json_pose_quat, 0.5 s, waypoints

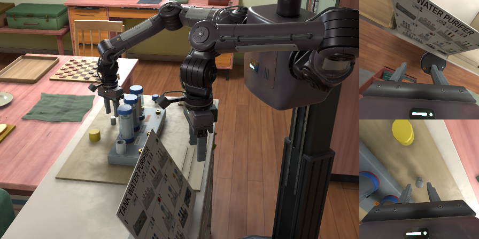R 512 -520 68, 0 1 -100, 50 -87 -1, 40. L 468 253 339, 0 0 -100, -17 -99 0, 66. Base. Camera 844 1073 922, -33 -81 -49, -93 37 0
{"right": {"position": [0.512, -0.520, 0.068], "rotation": [0.003, -0.966, -0.259, 0.000], "gripper": 0.040}, "left": {"position": [0.468, 0.253, 0.339], "rotation": [0.001, 0.996, -0.084, 0.000], "gripper": 0.066}, "base": [0.000, 0.000, 0.000]}

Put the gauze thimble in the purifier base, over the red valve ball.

{"right": {"position": [0.513, -0.521, 0.046], "rotation": [0.003, -0.966, -0.259, -0.001]}, "left": {"rotation": [0.002, 0.996, -0.084, -0.001]}}
